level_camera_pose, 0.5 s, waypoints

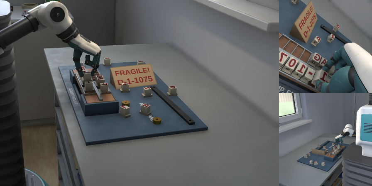R -145 441 1130, 0 100 0, 96 0 28, 11, tips 15 26 124, 16 59 125, 7 45 63, -10 42 56, -22 42 51. Base. Camera 548, 2 41 91, 100 -5 0
R464610532500600500596500528011t500500500i500500500m500500500r500500500l500500500 B500500500

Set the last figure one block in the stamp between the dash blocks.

R464613532500600500596500528000t501514496i502486495l501499501
